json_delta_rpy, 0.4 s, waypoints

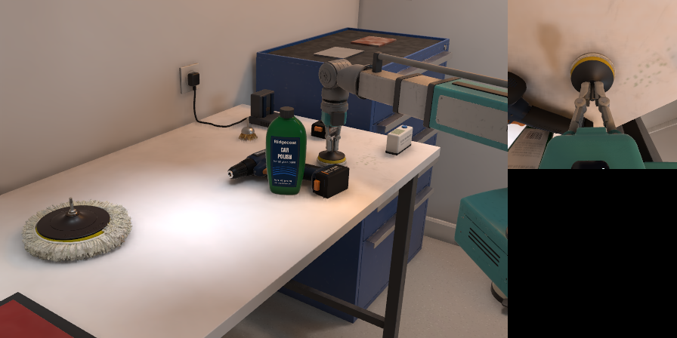R 614 314 846, 0 0 -100, 0 -100 0, 5. Camera -761 725 1388, 91 -13 -39, -14 -99 0

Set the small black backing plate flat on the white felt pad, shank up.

{"arm": {"position": {"x": 0.0, "y": 0.3, "z": -0.4}, "rotation": {"roll": 0.1, "pitch": -0.1, "yaw": -0.1}, "grip": 0.39}}
